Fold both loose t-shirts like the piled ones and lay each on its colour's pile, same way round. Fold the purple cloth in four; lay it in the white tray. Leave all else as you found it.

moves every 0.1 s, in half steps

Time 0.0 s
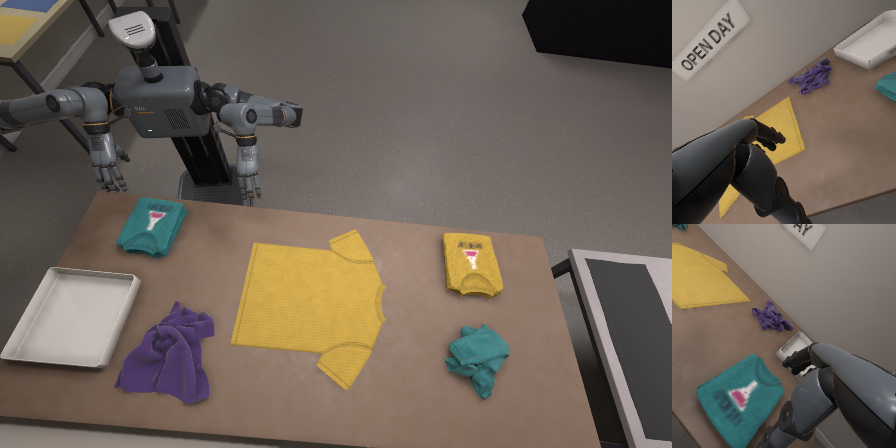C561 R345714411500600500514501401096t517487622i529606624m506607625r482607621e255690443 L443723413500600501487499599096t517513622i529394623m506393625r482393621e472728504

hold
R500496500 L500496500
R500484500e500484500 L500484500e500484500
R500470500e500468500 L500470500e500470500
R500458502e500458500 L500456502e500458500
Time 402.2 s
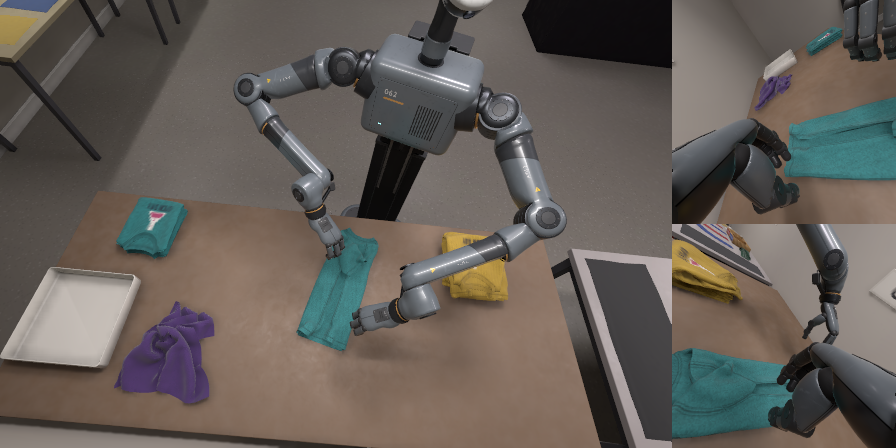C561 R514733361504600495559493420032t517523623i526571625m506571624r485571621e450664455 L542738299500600500598500519031t517477623i526429625m506429624r485429621e638660345

R480498467502508500500t500499500i500501500m500501500r500501500 L489502489502492500500t500501500i500499500m500499500r500499500
R470502448502512500500 L482506484500488498500
R461504437502514502500 L478510479500484498500
R462504431504516502500t500499500 L474512481502484498500
R464504431504516502500r500501500 L476512481502484498500t500501500i500499500m500499500r500499500
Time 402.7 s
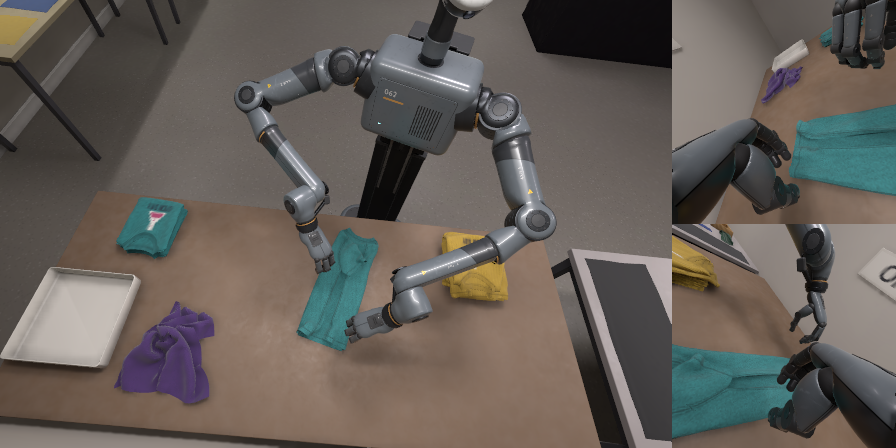C561 R506734347503600497550496413033t517522623i526572625m506572624r485572621e451666447 L538740295501600502595498530033t516478623i526428625m506428624r485428621e632662344

R468506432502516502500 L476512481500484496500
R470508432502518502500t500499500i500501500m500501500 L478514483500484496500
R476510433502518502500 L478516485500484498500
R479512435502516502500 L479518488500484498500
R486514434502516502500 L479516488500484498500
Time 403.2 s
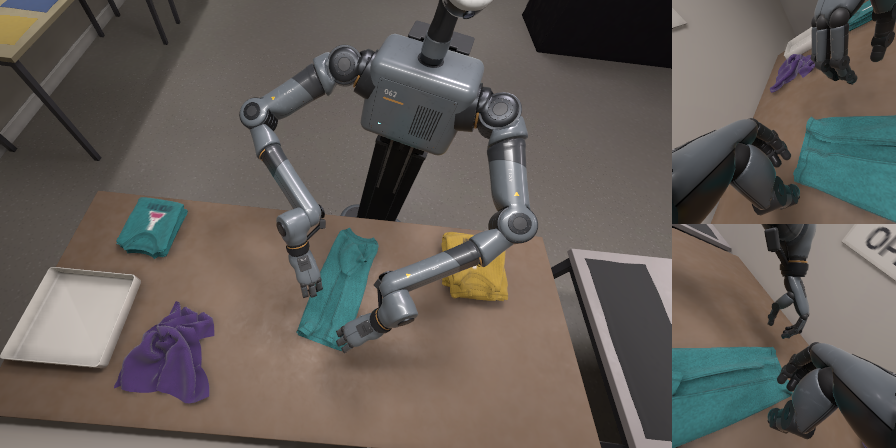C561 R498737329501600500536499407035t517521623i526573625m506573624r485573621e456671434 L531744291504600503590495544035t516479623i526427625m506427624r485427621e623666345

R490516434504516500500 L481516490502484498500
R494522435506516501500 L481518490504484498500
R494526435504514500500 L481522490504484500500
R493534437504514498500 L481522490504484500500
R493540437506514499500e556504436 L483524492504484498500
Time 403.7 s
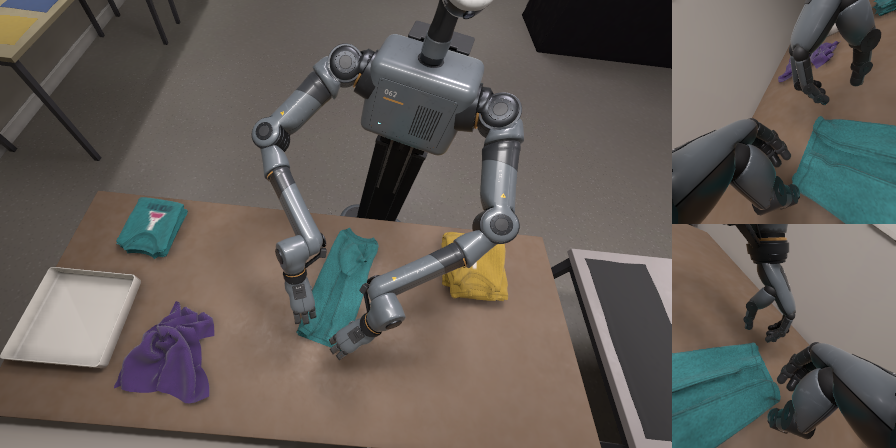C561 R496743313501600504524504403035t517521623i526573625m506573624r485573621e467674418 L527749288504600506583493556035t516479623i526427625m506427624r485427621e614669346

R493546437506514499500e566500431 L481524494504484498500
R495546439504514500500 L482524496502484498500
R496540451504512500500 L486520496502486500500
R498530466502508500500 L492514499502490500500
R498516482 L496506500
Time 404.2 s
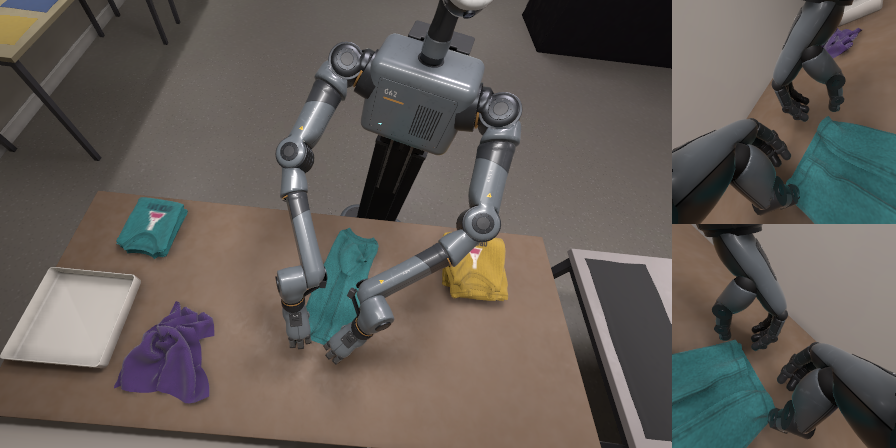C561 R495754298504599510513510401035t517521623i526573625m506573624r485573621e486674401 L522755287503599510574491566035t516479623i526427625m506427624r485427621e606672349

hold
hold
R500500502
L500502500
R500510500e498510500 L502510500e500508498
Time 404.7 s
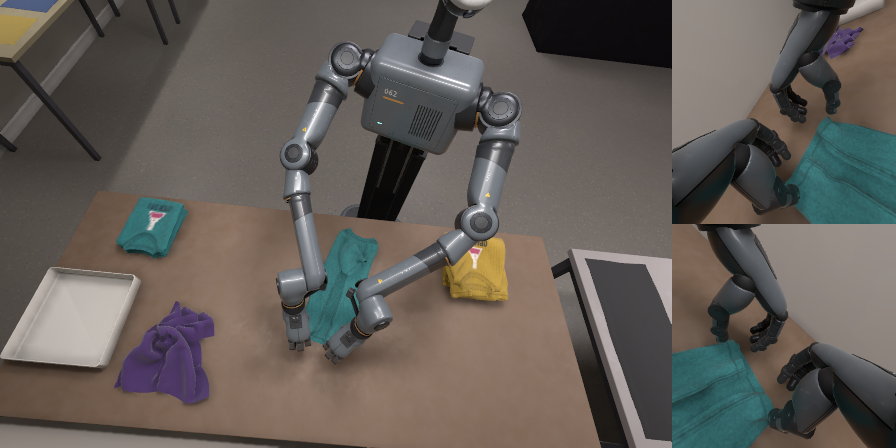C561 R495755297504599510512509401035t517521623i526573625m506573624r485573621e487674400 L522755287503599510573491567035t516479623i526427625m506427624r485427621e605672349

R500524500e500524500 L502524500e502522498
R500532500e498534500 L500532500e502532498
R500528500e498528500 L498528500e500528498
R500514500e500514500 Le500514500
Re500504500
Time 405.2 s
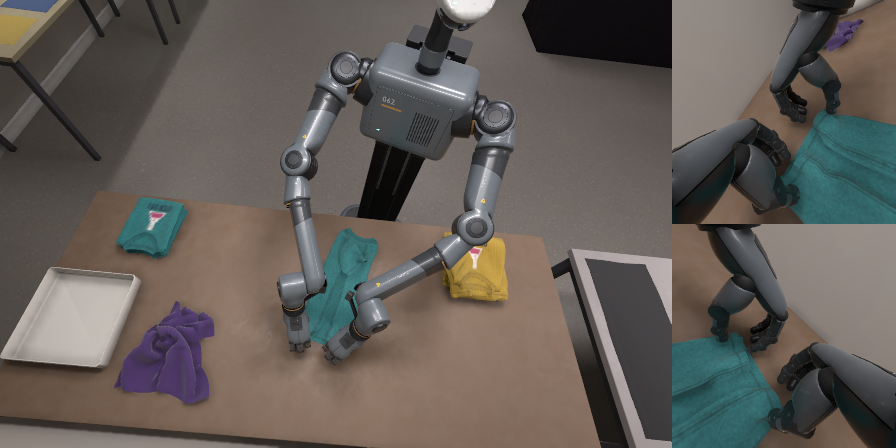C561 R494762297504599510512509401035t517521623i526573625m506573624r485573621e487680400 L522762287503599510574491567035t516479623i526427625m506427624r485427621e605678349

hold
L502500500
hold
hold
R500502500 L498502496
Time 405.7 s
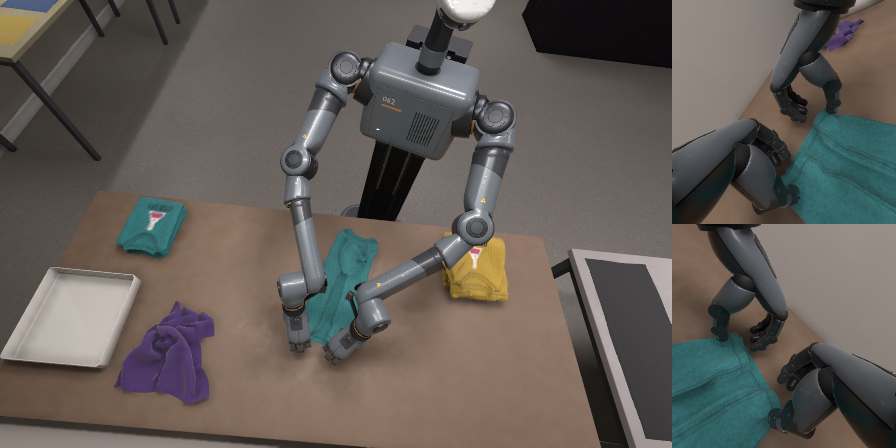C561 R495761297504599510512509401035t517521623i526573625m506573624r485573621e487680400 L522761287503599510573491567035t516479623i526427625m506427624r485427621e605678349

R500504498502500500500 L499506490
R500508498 L498510484502500498500
R502512496502500498500 L498514482
R500516498 L499516490
R500518498 L500520498
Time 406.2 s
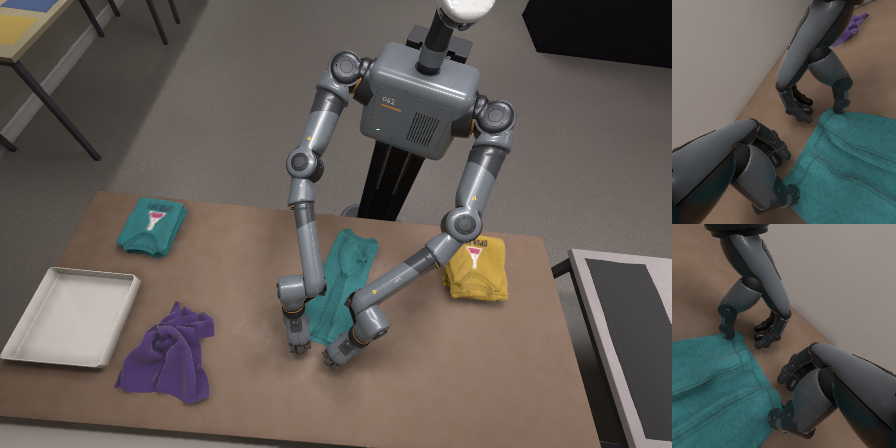C561 R495764297505599511512511401035t517521623i526573625m506573624r485573621e492680398 L522764283504599511573489567035t516479623i526427625m506427624r485427621e597679351

R500516500 L502518500
R502514500 L500514500
L500510500
R500504500
Li500499500m500498501
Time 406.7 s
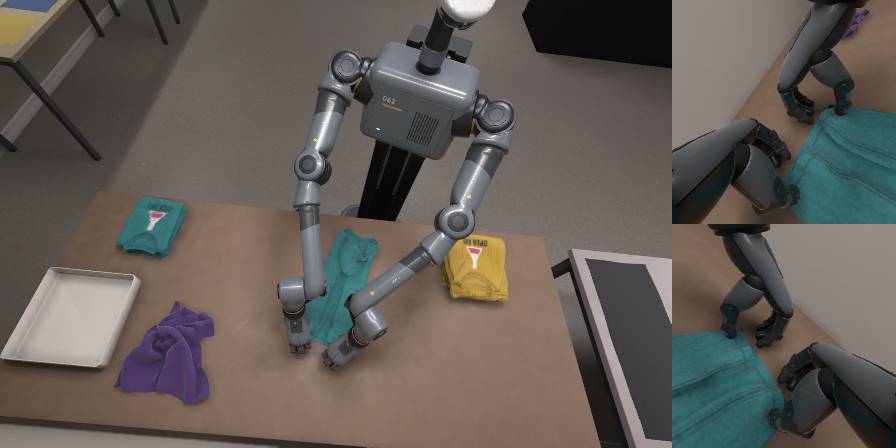C561 R495767297505599511512511401035t517521623i526573625m506573624r485573621e497680396 L522766283504599511573490567034t516479623i526428625m506429623r485427621e594680353

L502508502502500498500m500497502
Li500498500
Lm500496502
hold
Lm500495502
Rt500501500i500499500r500496500 L504508502t501499500m500498501r500504500
R498502502t500506500i500497500m500499500r500495500 L505508505t501494500i500502500m500500501r500506500
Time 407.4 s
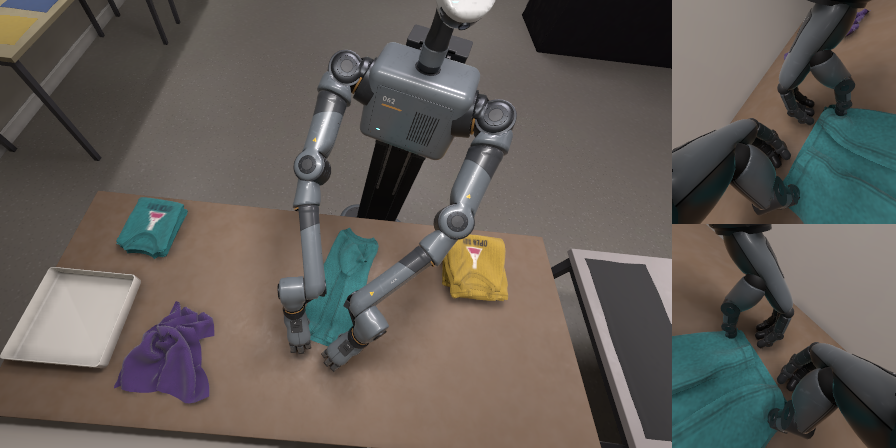C561 R495767297504599511512511401035t517521623i526573625m506573624r485573621e497680396 L522766283504599511573490567034t516479623i526427624m506429624r485427621e593680353

Rt500503500m500497500r500498500 L507508505t501488498i500506499m500502500
R500502504t500507499i500496499r500497500 L507506507t502480495i499511498m500505499
R499502506t501516496i499490498m500494499r500496500 L509506507t501482495i499511498m500506499r500502500
R499502506t502526492i499485496m500492498 L507504507t501487496i499508498m500505500r500503500
R499502506t502522492i499487497m500492498r500497500 L507504507t501490497i499507499m500505500r500504500
